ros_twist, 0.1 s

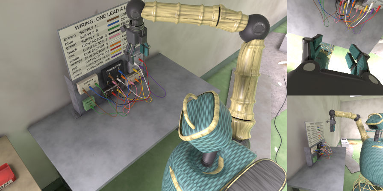R 594 -79 470, 0 0 -100, 9 -100 0, 80. Base. Camera -189 483 1193, 55 -42 -72, -61 -79 0

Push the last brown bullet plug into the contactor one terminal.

finished: true
